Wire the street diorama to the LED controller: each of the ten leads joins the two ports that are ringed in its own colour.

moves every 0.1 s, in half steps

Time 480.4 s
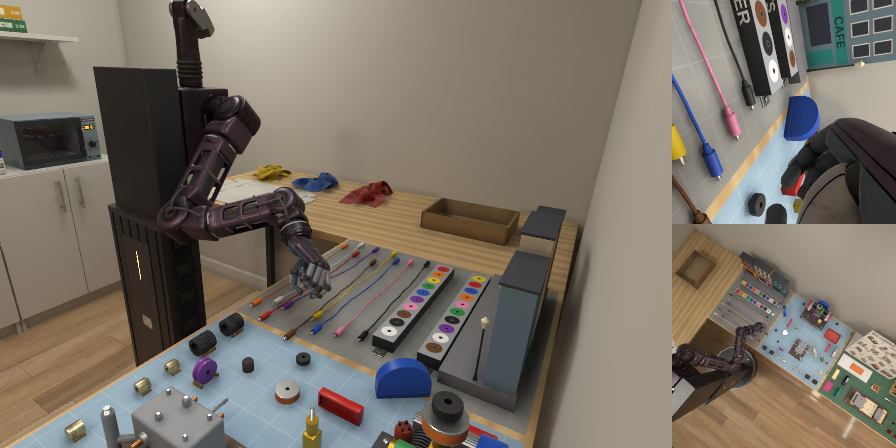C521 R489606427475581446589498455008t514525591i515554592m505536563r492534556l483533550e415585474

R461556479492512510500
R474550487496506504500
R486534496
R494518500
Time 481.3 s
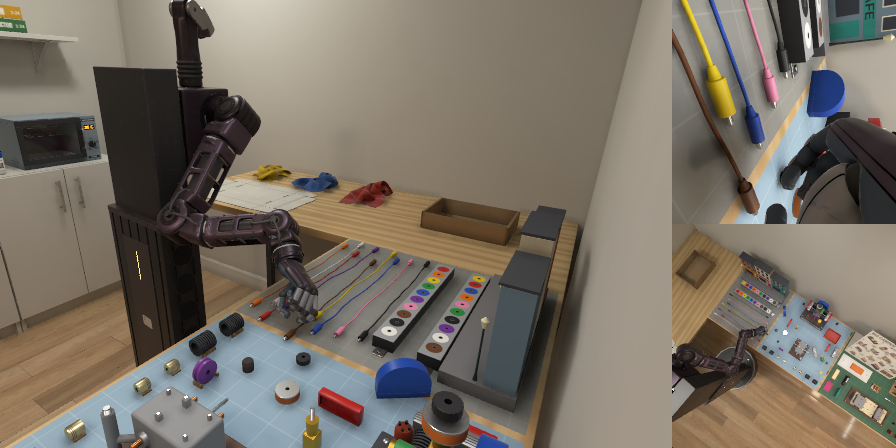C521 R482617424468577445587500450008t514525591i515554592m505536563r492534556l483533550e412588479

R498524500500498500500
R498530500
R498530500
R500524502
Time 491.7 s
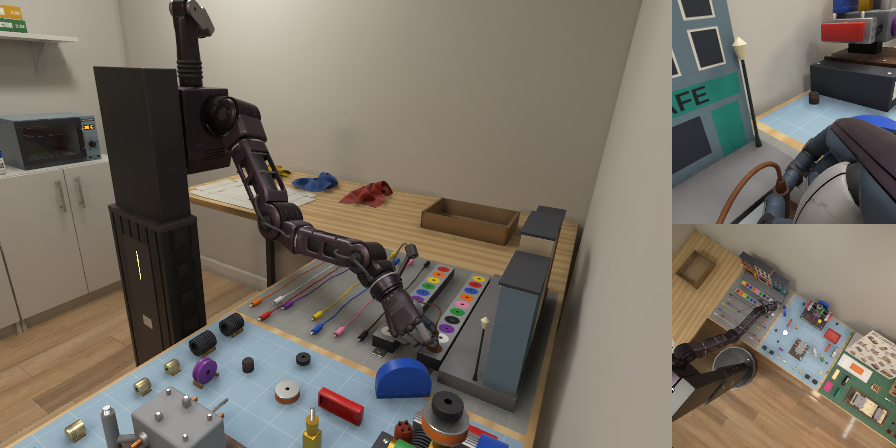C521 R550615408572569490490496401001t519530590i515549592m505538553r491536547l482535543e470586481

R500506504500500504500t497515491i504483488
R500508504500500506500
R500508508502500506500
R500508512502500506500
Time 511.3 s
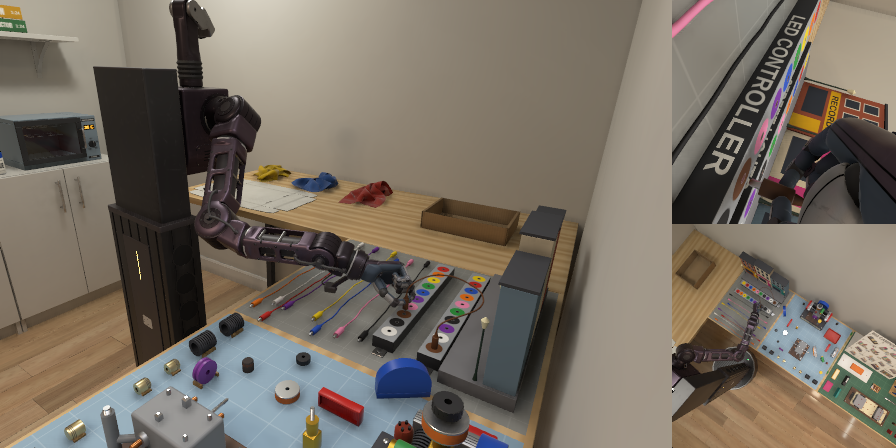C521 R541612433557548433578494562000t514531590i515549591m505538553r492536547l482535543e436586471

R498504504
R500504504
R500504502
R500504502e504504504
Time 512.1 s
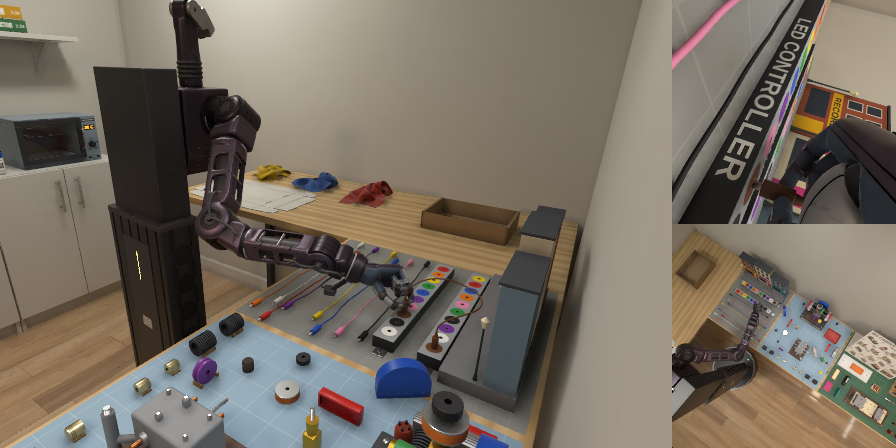C521 R541613434557548433578494562000t513531590i515549591m505538553r492536547l482535543e436587472

hold
hold
R500506500t504516491i504483489
R500510500
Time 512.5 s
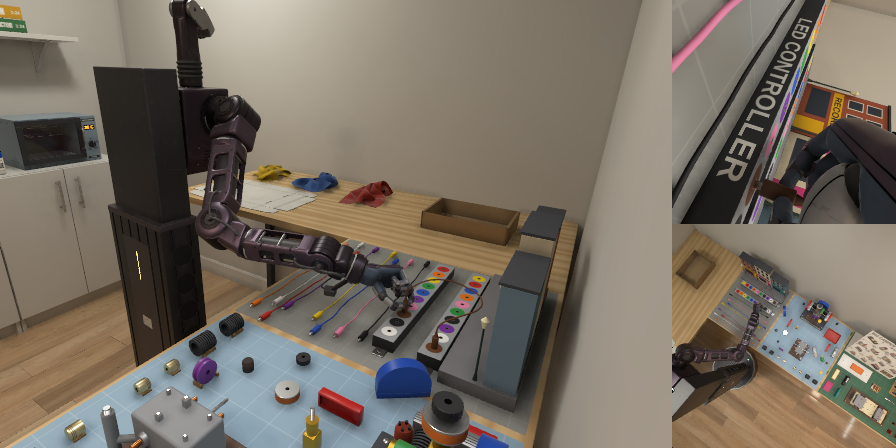C521 R541614433557548433578493562000t513531590i515549591m505538553r492536547l482535543e437587471

R500514500
R500516502
R496516500
R494514498
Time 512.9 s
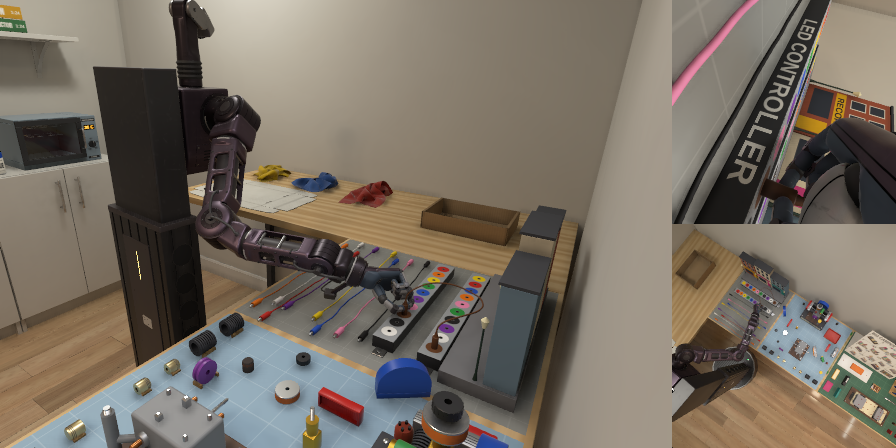C521 R541615433557548433578493562000t513531589i515549591m505538553r492536547l482535543e437586471

R496510500
R498510502
R500510502
hold
hold
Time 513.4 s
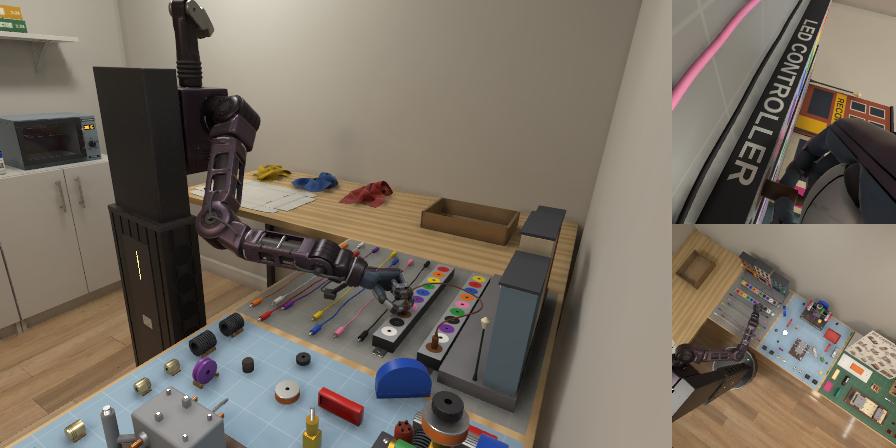C521 R541615434557548433578493562000t512531589i515549591m505538553r492536547l482535543e437586471

R498504500t502508496i502490495
R498500500t501500500i500499500
R498494500t500498500i500502500
R496488504t500496500i500504500
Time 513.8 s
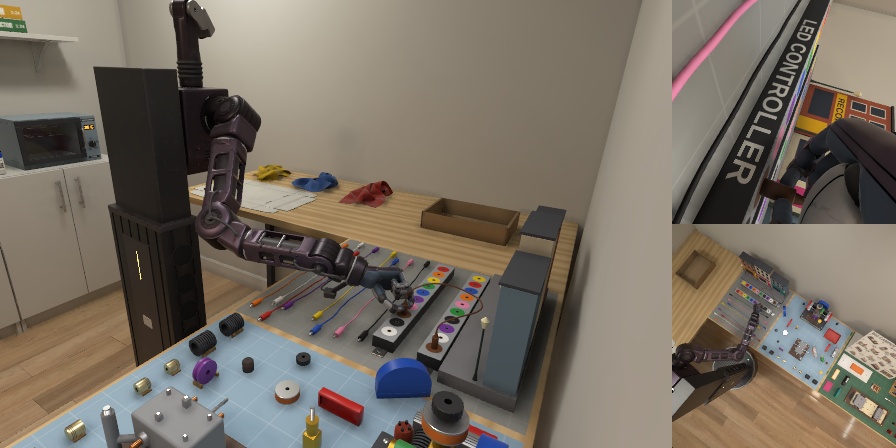C521 R540615433557548433578494562003t513529590i515551592m505538553r492536547l482535543e437587471

R487478518
R475468533500504502500
R467454547506514504500m500499503r500499502l500499502
R458444549510522506500t501498501m500499506r500498503
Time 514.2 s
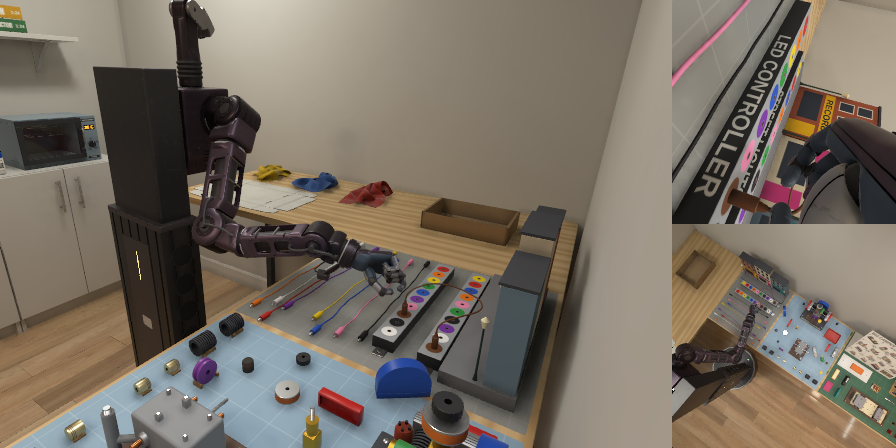C521 R536609439553550432581494558007t513527589i515553591m505538553r492536548l482535543e432592477

R449454536512530508500m500498506r500498505l500498505e496546566
R441470520510536508500t501498501m500499506r500499504l500500503
R438486508510538506500i499501500r500500503l500500502
R436494502510536506500t501500500r500500503l500500501
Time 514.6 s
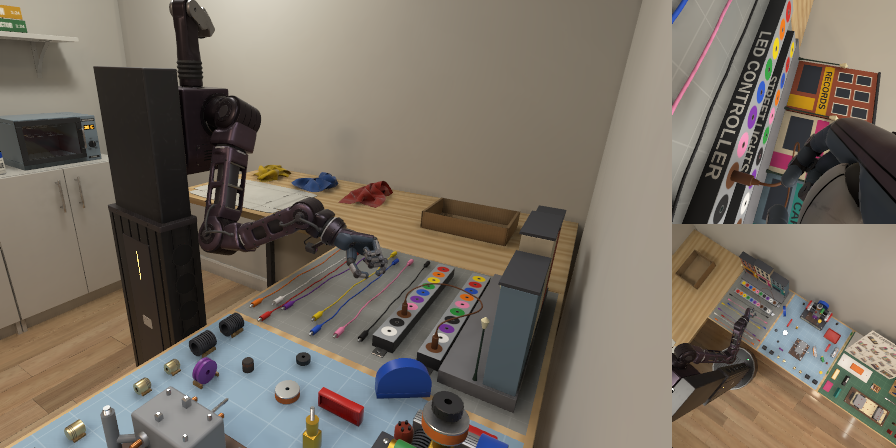C521 R522602444530559425594495534008t514525590i515554591m506536561r492534553l482534547e431600490

R436500500510536506500t501500500m500501501r500500503l501499503
R438502496508536504500
R438504496508536504500m500500501
R438504496508536504500
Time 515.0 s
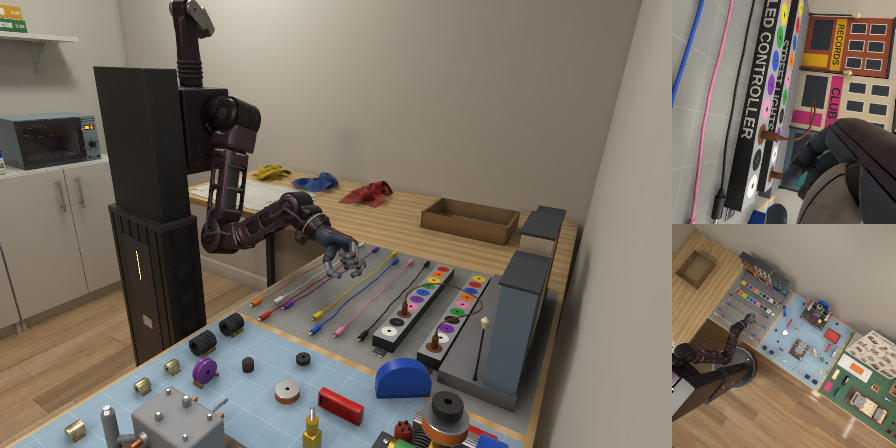C521 R507603443508565424600496508009t514525590i515555592m506537562r492534555l482533550e429604499

R438502494510538502500e507516540
R438502494510538502500e507514538
R436504494510536502500e505510532
R436504494508536502500
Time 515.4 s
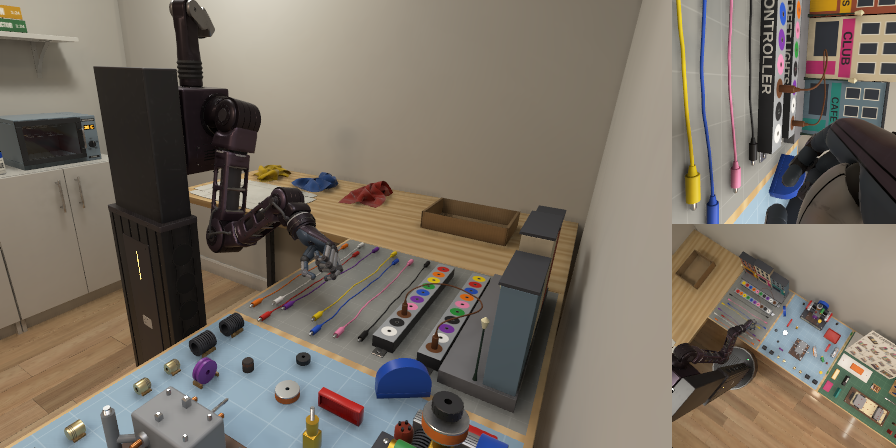C521 R495604441490570429599498484008t515525590i515555592m506536562r492534556l482533550e430607507

R438502494508536500500e511508530
R436502494510536498500e529510541
R434510494510536498500e542512551
R432518494508536500500e546510557
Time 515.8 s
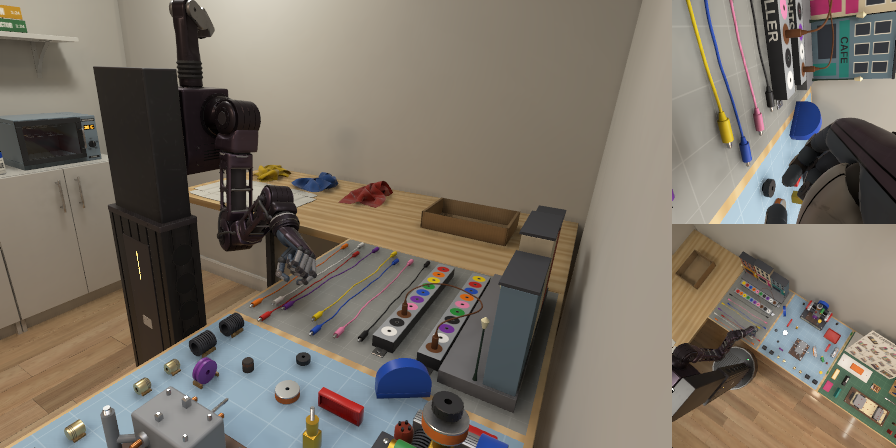C521 R479606440472575441590499456008t515525590i515555592m506536562r492534556l482533550e435609516

R436536494506526500500e534506559
R442550494504516500500e522502561
R458548497e516500549
R476534499e517500535
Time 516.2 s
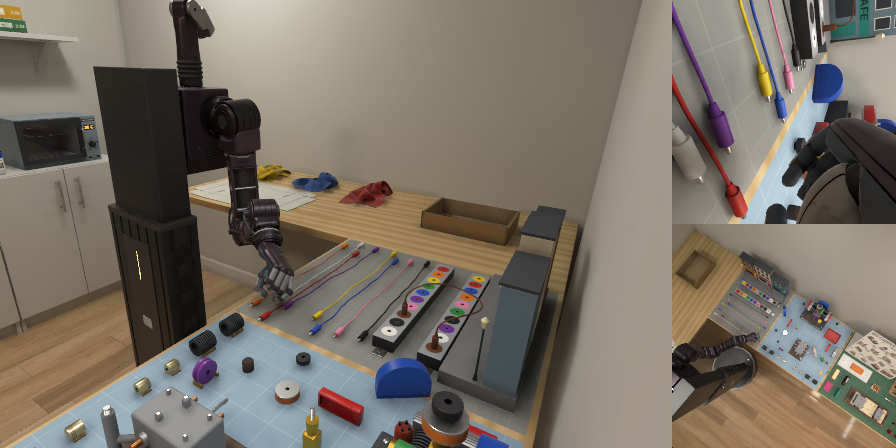C521 R468615439466577446585500447008t515525590i515555592m506536562r492534556l482533550e440610527

R490516502
R498504502500502500500
hold
hold
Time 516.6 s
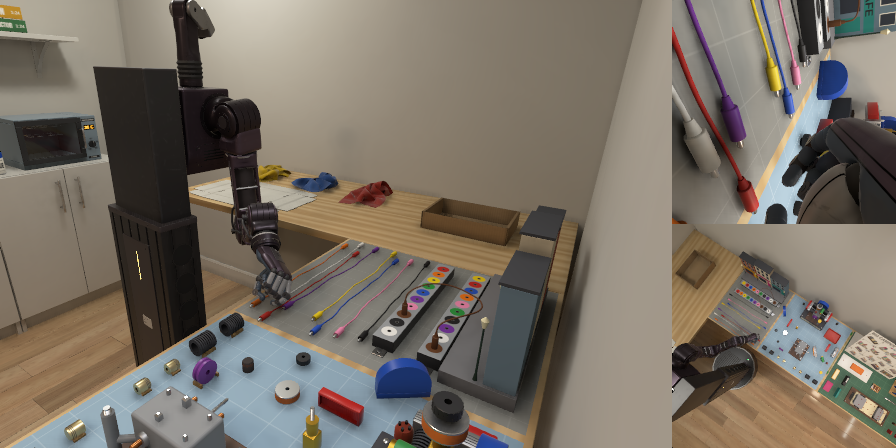C521 R467617439466577446584500446008t515525590i515555592m506536562r492534556l482533550e441610529

R500504502e506498504
R500512500500498500500e510498510
R498524498e516498514
R496530498e521498517
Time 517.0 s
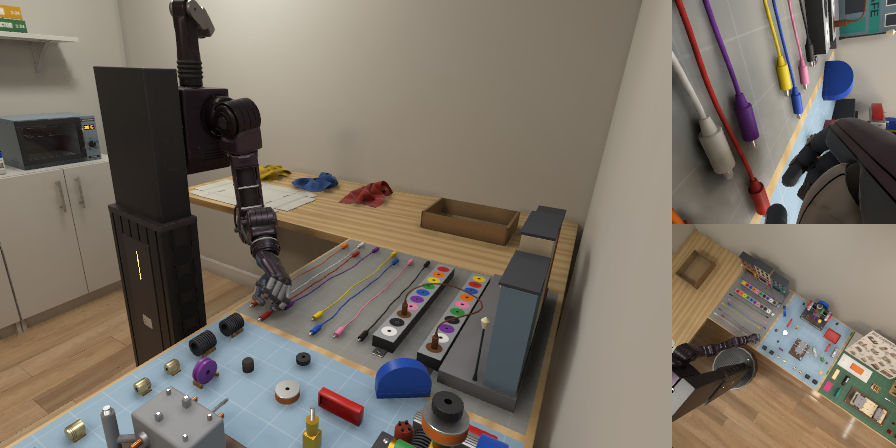C521 R467621438466577446585500447008t515525590i515555592m506536562r492534556l482533550e443609531

R498530500e521498517
R500524502e518498515
R498516502e516498510
R498508502e514496506
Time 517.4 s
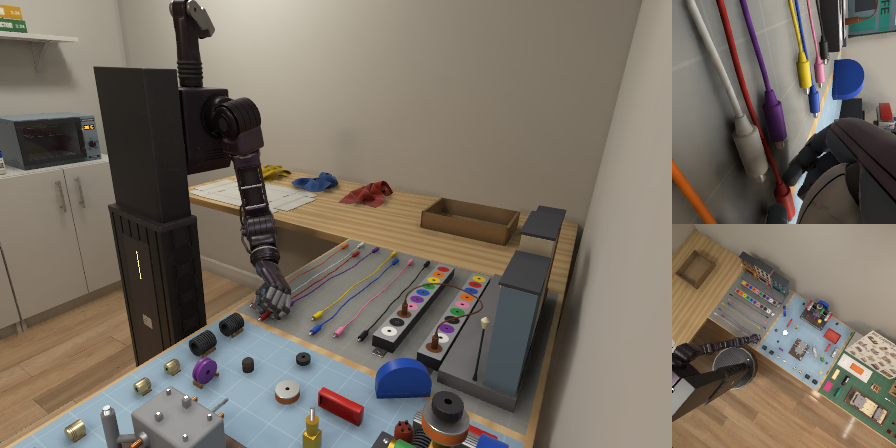C521 R467625438466577446585500447008t514525590i515555591m506536562r492534556l482533550e447609534

R500504502e510498504
Ri500499500e504500502
R500504502500498500500
hold
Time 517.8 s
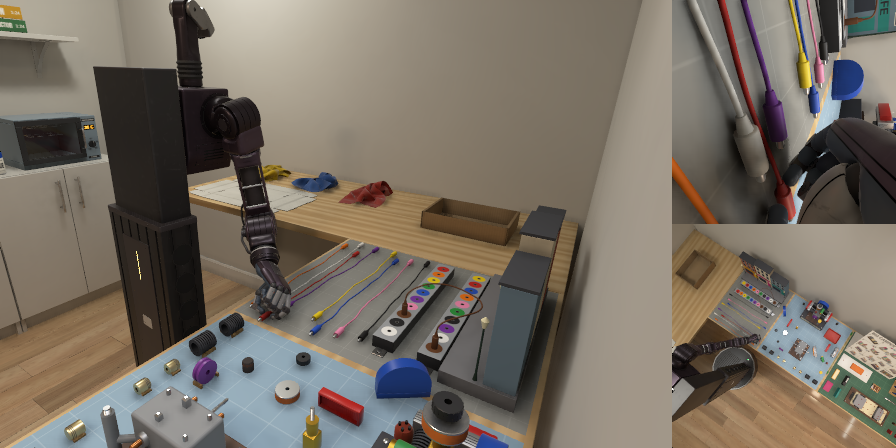C521 R467625438467577446585500447008t514525590i515555591m506536562r492534556l482533550e448609534

hold
Rt501504501i501495501
hold
hold
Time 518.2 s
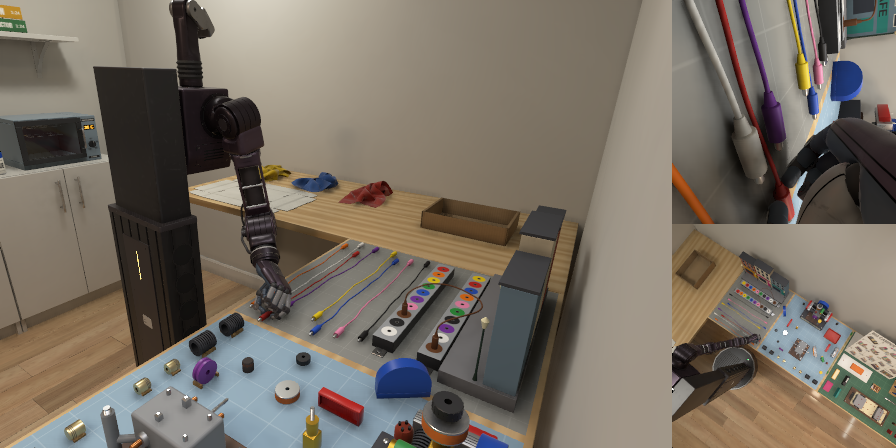C521 R467625438467577445585499448005t514528591i515553592m506536562r492534556l482533550e448609534

Rt500502500i500494500
Ri501494500
Ri501494500
Rt501500499i501497498
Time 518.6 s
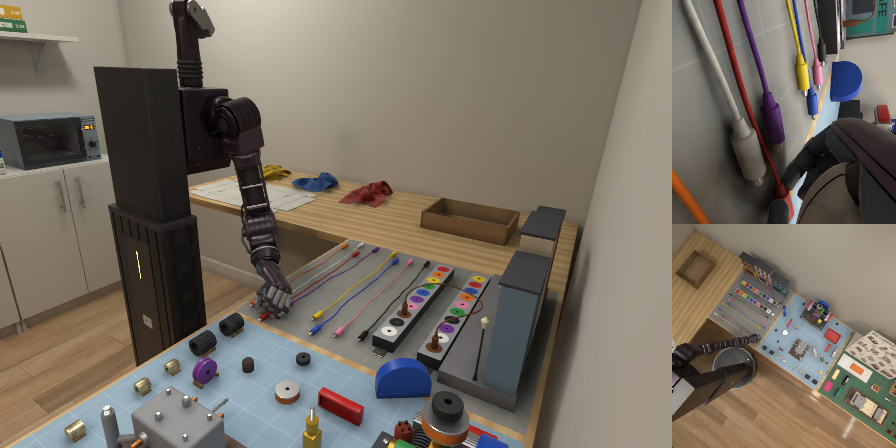C521 R467625438467577445585499448003t514528591i515550593m506536562r492534556l482533550e448609534

Rt501504497i501494496m500500498r500500498l500500499
Rt501508495i502491494m500500497l500500498
Rt501509496i502491496r500500497
Rm500500497l501500498
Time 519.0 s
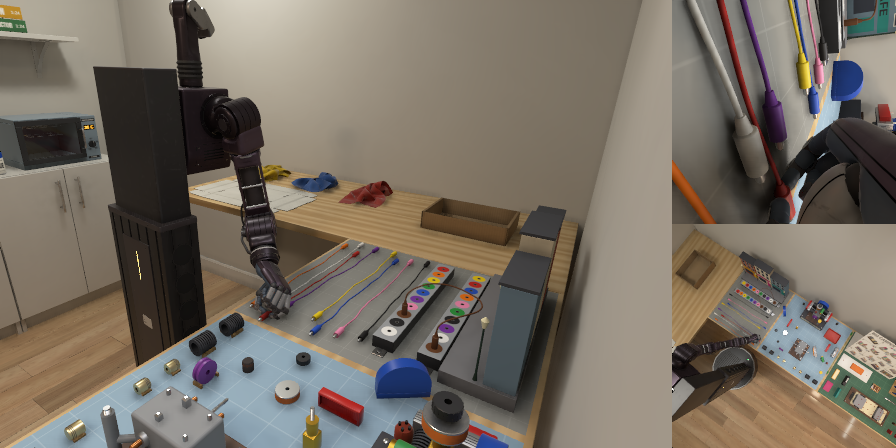C521 R467625438467577445585499448002t515529590i515550591m506536560r492534553l482533548e448609534

R498502502m500500497r500500498l501500498
R498502504i501490496r500500498
R498500504m500500497r500500498l500500498
R498498502
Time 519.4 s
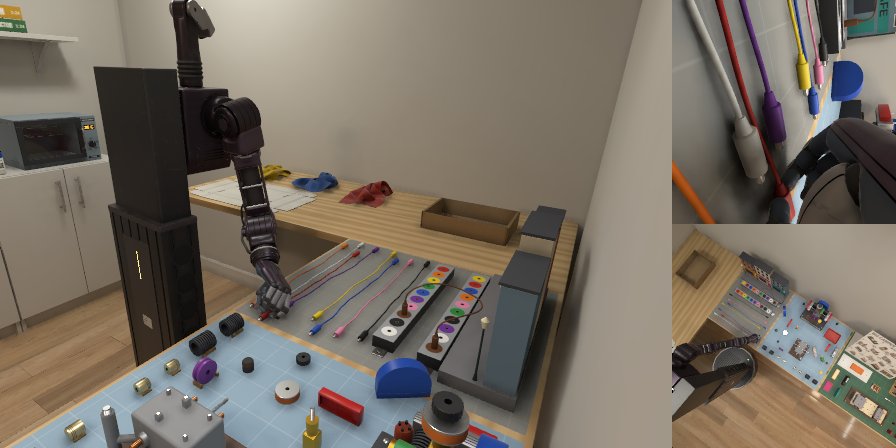C521 R467625438467577446585500448001t514529590i515549592m506536556r492534551l483533546e448609534

R498492502t501509495i502490495m500500497r500500498l500500498
R498484502t502508496i502491496r500500498
R500476502t501505497i501494497m500501498r500500498l500501498
R500476502t501504498i501496498r500501498l500501499
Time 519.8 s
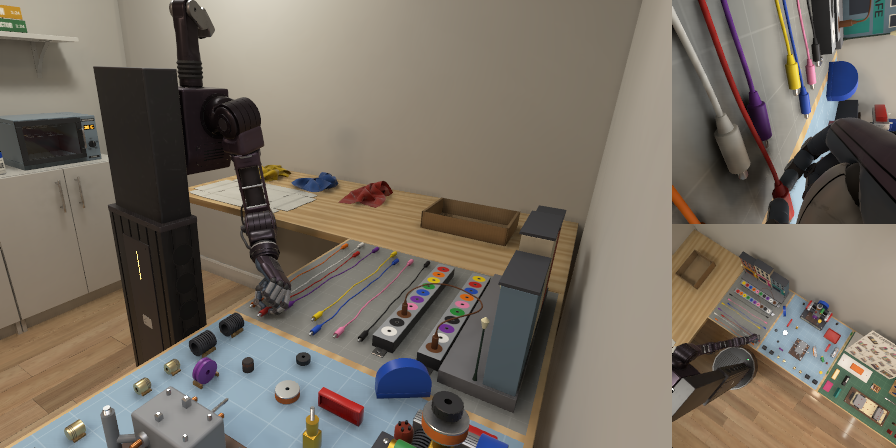C521 R467622438467577446585500448002t515529590i516549592m506537554r492534549l482533544e448609534

R498484502i500496498
R498494502l500501500
Rr499501500
hold
